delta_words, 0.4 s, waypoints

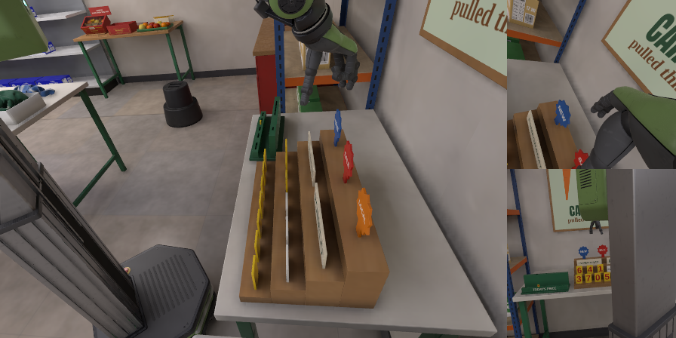R 129 232 521, 0 100 0, 84 0 54, 96, tips 15 -12 123, 24 105 124, 6 106 125, -10 40 66. Base. Camera 1387, -6 63 77, 100 10 0

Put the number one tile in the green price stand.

R up 1 near 2 tipaway 0t500500500i499500500m500500500r500500500 B506500569
